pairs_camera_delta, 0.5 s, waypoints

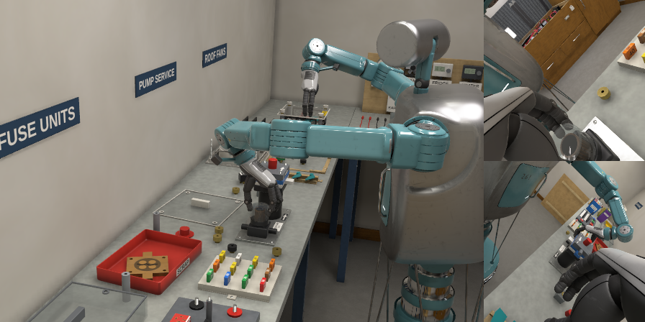R 231 -172 1944, -4 95 32, -26 30 -92, 34, tips 15 22 124, 24 71 125, 6 71 125. L 50 131 1551, -4 95 31, -92 -16 36, 40, tips 15 -19 124, 24 -74 125, 7 -74 125. Base. Camera 699, 4 -95 -32

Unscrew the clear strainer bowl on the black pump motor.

R: position x=+0 y=+0 z=+0 thumb thumb_x=+0 thumb_y=-1 thumb_z=+0 index index_x=+0 index_y=+0 index_z=+0 middle middle_x=+0 middle_y=+0 middle_z=+0 | L: position x=+1 y=+0 z=-1 rotation rx=+2.8 ry=-59.3 rz=-19.7 grip=-15 thumb thumb_x=+2 thumb_y=-19 thumb_z=-4 index index_x=-1 index_y=+9 index_z=-2 middle middle_x=+0 middle_y=+10 middle_z=-3 | base forward=+0 left=+0 turn_left=+0.0
